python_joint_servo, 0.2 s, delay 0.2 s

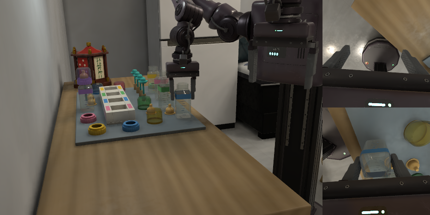R joints -7 123 11 142 -64 21 109, 316 -291 90, 0 0 -100, 68 -73 0, 61. L joints 140 17 -125 90 -75 47 154, 502 104 229, 0 0 -100, 0 -100 0, 110. Torso joints 574. Base. Camera 1180 332 384, -73 -61 -30, -63 77 -3
right.servo_j([-0.129, 2.146, 0.194, 2.470, -1.126, 0.366, 1.897])
right.gripper.move(0.061)
left.servo_j([2.438, 0.301, -2.178, 1.570, -1.301, 0.814, 2.693])
left.gripper.move(0.110)
torso.move(0.574)
base.move(0.000, 0.000, 0.000)

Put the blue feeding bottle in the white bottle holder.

right.servo_j([-0.120, 2.145, 0.195, 2.469, -1.129, 0.376, 1.895])
right.gripper.move(0.048)
